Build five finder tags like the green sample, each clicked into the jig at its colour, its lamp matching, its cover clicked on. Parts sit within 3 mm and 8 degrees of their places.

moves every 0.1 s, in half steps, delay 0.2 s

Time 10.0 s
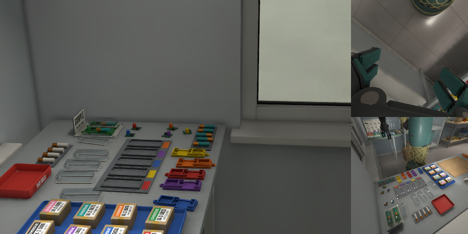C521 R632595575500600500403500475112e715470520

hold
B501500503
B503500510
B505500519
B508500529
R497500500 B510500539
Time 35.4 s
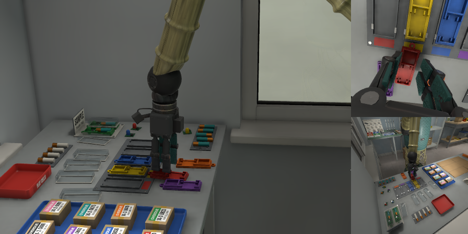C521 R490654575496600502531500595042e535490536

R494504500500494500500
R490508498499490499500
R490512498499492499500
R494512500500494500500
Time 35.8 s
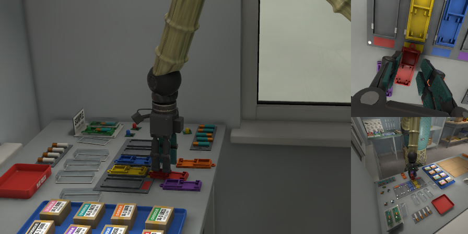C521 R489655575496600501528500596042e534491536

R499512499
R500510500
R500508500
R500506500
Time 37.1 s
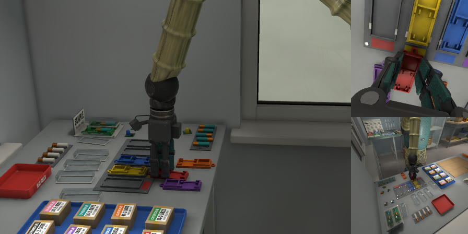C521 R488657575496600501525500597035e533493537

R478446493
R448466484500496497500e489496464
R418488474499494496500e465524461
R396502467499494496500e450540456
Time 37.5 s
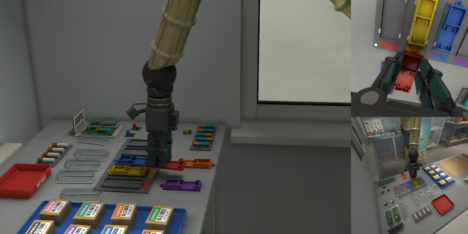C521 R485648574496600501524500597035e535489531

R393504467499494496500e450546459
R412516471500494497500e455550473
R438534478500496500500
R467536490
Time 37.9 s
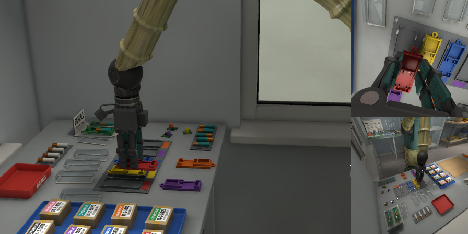C521 R463648567500600500519500598035e524499522

R489528497
R500514500
R500504500500500500500
R500500500
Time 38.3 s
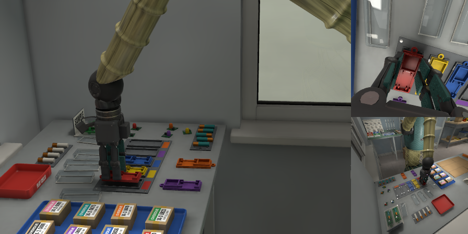C521 R457655565500600500518500598035e520504522

hold
hold
hold
hold
hold
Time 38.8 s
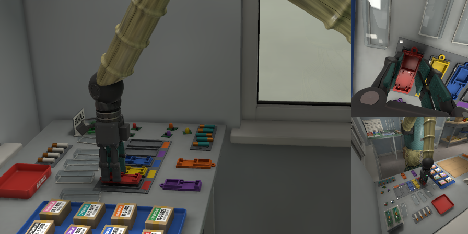C521 R457655565500600500518500598035e520504522

R503498500
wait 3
R499502499
R499506499
R500510500
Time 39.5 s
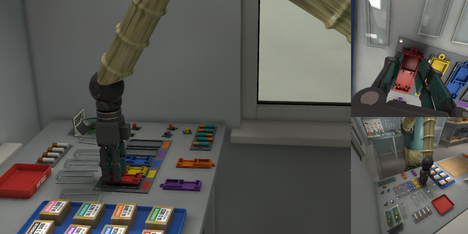C521 R457655565500600500518500598035e520504522

R500510500
R500510500
R500510500
R500510500
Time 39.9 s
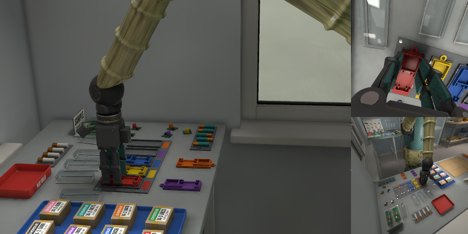C521 R457658565500600500518500598035e519506523

R500512500
R500516500500500500500
R500520500
R500524500
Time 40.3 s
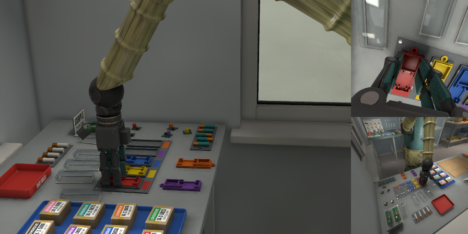C521 R457658565501600500518500598035e518507523

R501528499
R499502501500500500500
R500502500
hold
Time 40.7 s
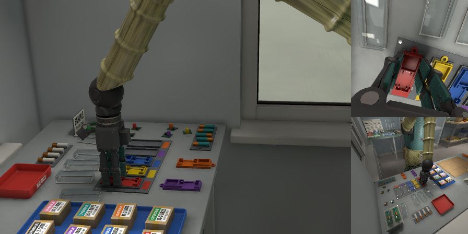C521 R457658565501600500518500598036e518507523

hold
hold
hold
R500500500
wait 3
R500500500500500500510
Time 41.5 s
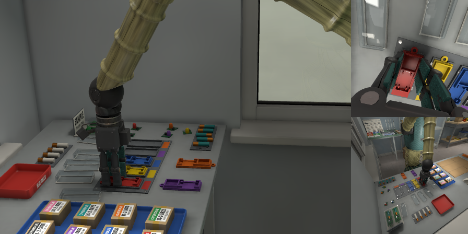C521 R457658565501600500518500598035e519507523

hold
hold
hold
hold
R501492499
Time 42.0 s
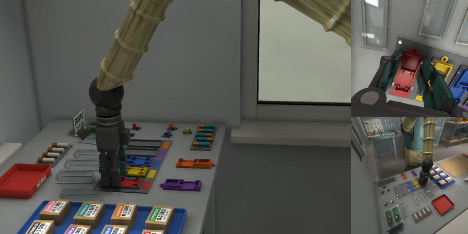C521 R457658565501600500518500598046e519507523

R501478499
R511466498
R527462497
R554472495500498500500
R580486490
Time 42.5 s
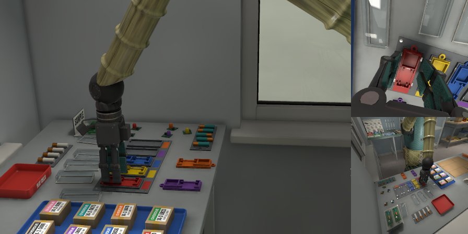C521 R459652565500600500518500598046e522501521

R598498487
R608500486e543454518
R606506486499498499500e541460525
R601514487e532472527
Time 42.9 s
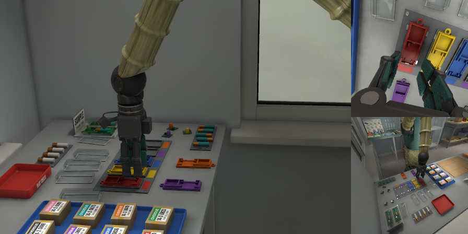C521 R477651563500600500517500599046e531491523

R581520489e521486524
R553520493
R526514496500498500500
R509506498
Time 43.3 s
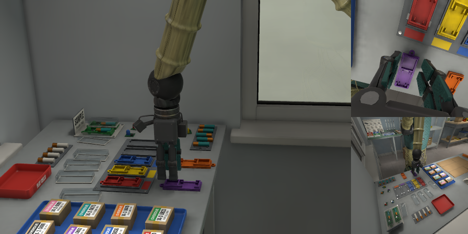C521 R496654560500600500516500599046e536487529

hold
hold
hold
hold
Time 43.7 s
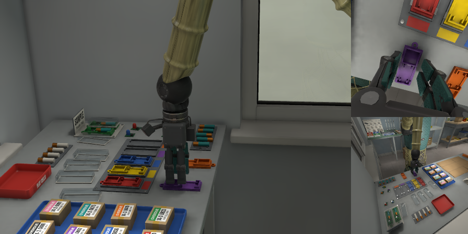C521 R498655560500600500515500599046e536487530

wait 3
R499504499
R499510499501502499500
R499516499
R499516499
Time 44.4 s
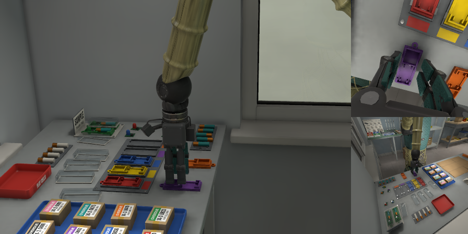C521 R498656560500600500516500599046e535488529

R500512500
R500508500
R501504499
R500502500500500500476
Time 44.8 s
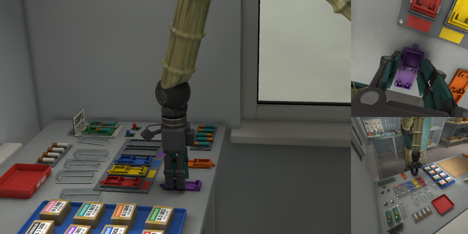C521 R498659560501600500516500599046e533490530

R500500500
hold
hold
R500496500
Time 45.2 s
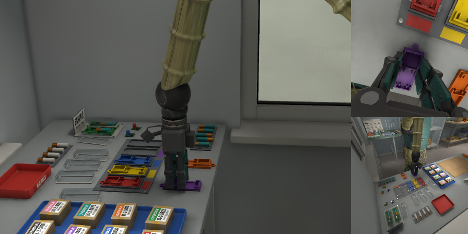C521 R498659560501600500516500599035e533490530

R500482500
R500466500
R497448508
R487442522
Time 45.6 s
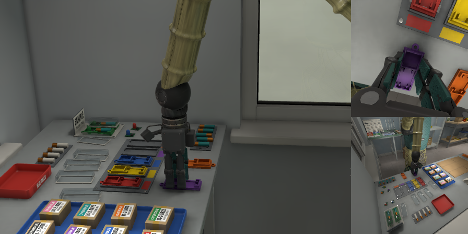C521 R498657560500600500516500599035e535488528

R472460549e513490512
R456484574
R445498595
R440500601500502500500
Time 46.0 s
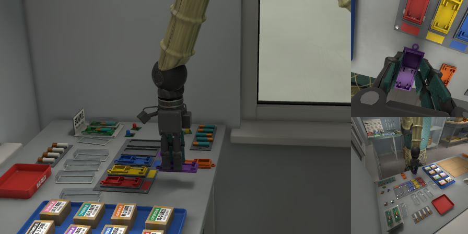C521 R494647568501600500516500599035e538485530

R439498603
R439498603e483544556
R440502604
R443508602
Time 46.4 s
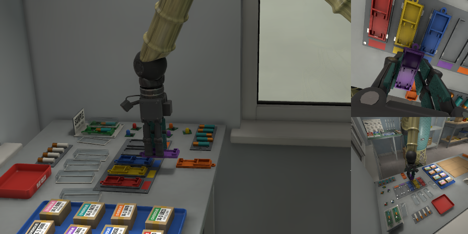C521 R481647590501600499517500599035e533495541

R451522586501502501500
R462536563
R478536536
R491526514
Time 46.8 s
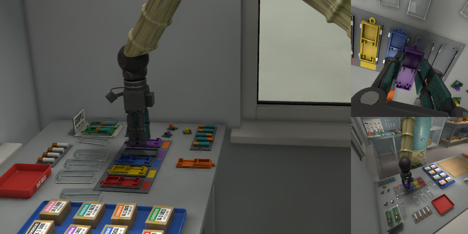C521 R468652612502600499518501598035e528508552

R497512500
hold
hold
hold
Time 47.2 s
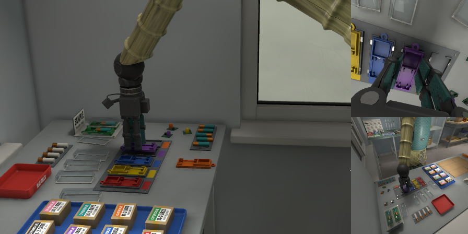C521 R467655614501600500518500598035e526512554

hold
R500504500
R500508500
R500512500
R501510499
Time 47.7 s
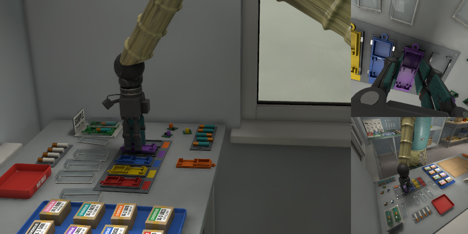C521 R467656614501600500518500598035e526512554

R501508499
R499508499
R499510499
R500514500
